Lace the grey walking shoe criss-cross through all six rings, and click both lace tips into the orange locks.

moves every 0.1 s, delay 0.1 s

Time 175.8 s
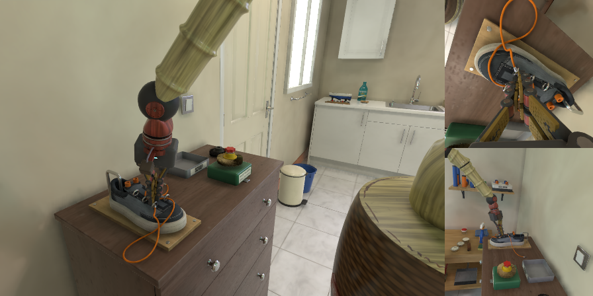C520 R452586396481594527402482495000e537448353

R502498500500500500500
hold
hold
hold
hold
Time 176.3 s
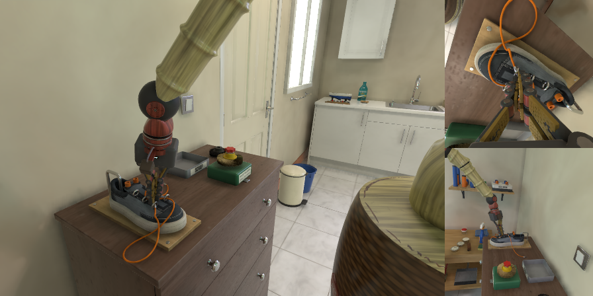C520 R452586396481594527402482495000e537448353

hold
hold
hold
hold
hold
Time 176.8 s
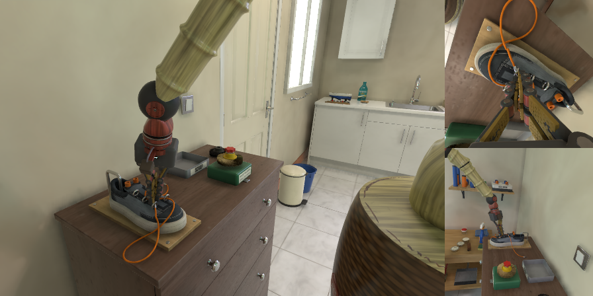C520 R452586396481594527402482495000e537448353

hold
hold
R501497500500500500514
R501496500
R501492500
R501489500
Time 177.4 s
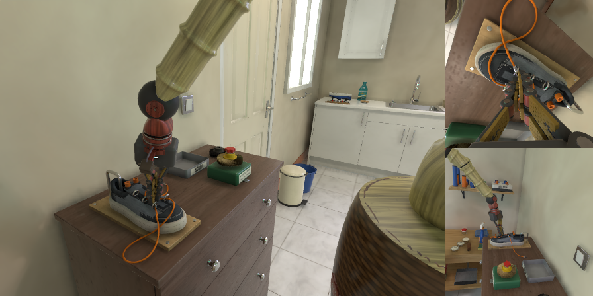C520 R452586396481594527402482495000e537448353

R501485499
R503485496500499500500
R504489490503496498500
R506496484507492496500
R507501479509489495500
